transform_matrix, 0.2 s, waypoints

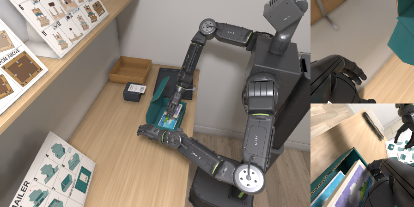R 445 68 910, 20 5 -98, -7 100 4, 81, tips 14 -22 98, 18 96 100, 3 95 103, -11 94 100, -24 89 85. L 492 352 981, 52 -9 -85, -84 14 -53, 36, tips 13 -15 104, 18 -64 106, 4 -63 105, -11 -64 102, -23 -66 92. Base. Camera 212 898 1763, 28 -67 -69, -92 -40 1
right matrix: -0.977 -0.069 0.200 0.445 -0.059 0.997 0.053 0.068 -0.203 0.040 -0.978 0.910; gripper: 0.081; thumb: 0.014 -0.022 0.098; index: 0.018 0.096 0.100; middle: 0.003 0.095 0.103; ring: -0.011 0.094 0.100; little: -0.024 0.089 0.085
left matrix: -0.170 -0.837 0.519 0.492 -0.985 0.143 -0.092 0.352 0.003 -0.528 -0.849 0.981; gripper: 0.036; thumb: 0.013 -0.015 0.104; index: 0.018 -0.064 0.106; middle: 0.004 -0.063 0.105; ring: -0.011 -0.064 0.102; little: -0.023 -0.066 0.092
base: 0.000 0.000 0.000

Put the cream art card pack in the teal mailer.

right matrix: -0.977 -0.068 0.200 0.455 -0.058 0.997 0.052 0.069 -0.203 0.039 -0.978 0.867; thumb: 0.009 -0.005 0.103; index: 0.018 0.082 0.104; middle: 0.004 0.079 0.105; ring: -0.010 0.079 0.104
left matrix: -0.170 -0.838 0.519 0.492 -0.985 0.142 -0.093 0.352 0.004 -0.528 -0.850 0.981; thumb: 0.013 -0.014 0.104; index: 0.018 -0.064 0.105
